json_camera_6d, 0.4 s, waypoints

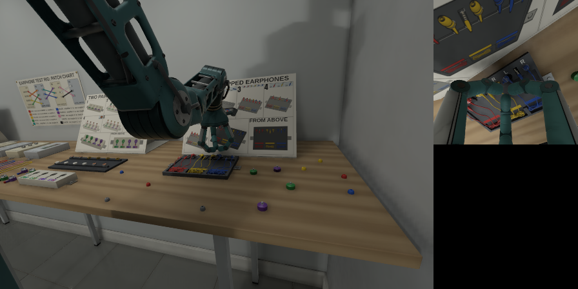R 1 23 660, 9 95 30, 14 29 -95, 11, tips 0 -14 136, 11 7 136, -12 7 135. Base. Camera 255, -10 -95 -30
{"arm": {"position": [0.001, 0.023, 0.660], "rotation": [0.986, -0.130, 0.106, 0.139, 0.286, -0.948], "gripper": 0.011, "thumb": [0.000, -0.014, 0.136], "index": [0.011, 0.007, 0.136], "middle": [-0.012, 0.007, 0.135]}, "base": [0.000, 0.000, 0.000]}

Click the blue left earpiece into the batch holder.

{"arm": {"position": [-0.007, 0.023, 0.653], "rotation": [0.981, -0.139, 0.134, 0.169, 0.283, -0.944], "gripper": 0.005, "thumb": [0.000, -0.012, 0.136], "index": [0.008, 0.004, 0.135], "middle": [-0.009, 0.005, 0.134]}, "base": [0.000, 0.000, 0.000]}
